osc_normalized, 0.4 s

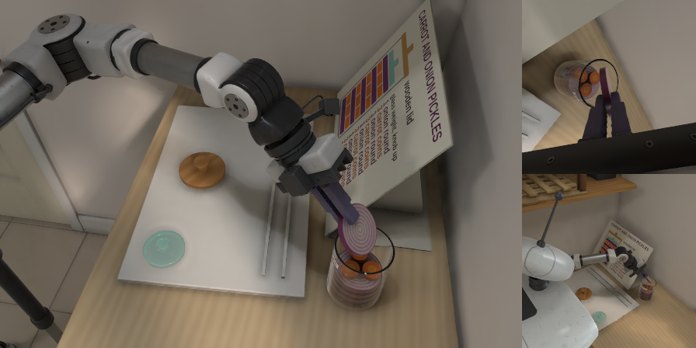R 822 151 181, 64 -27 -72, 66 -28 70, 7. Base. Camera 765 -260 717, -11 66 -75, 99 15 -1

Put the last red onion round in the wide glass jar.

[0.041, -0.018, 0.018, 0.044, 0.104, 0.009, 1.00, 0.000, 0.000, 0.000]
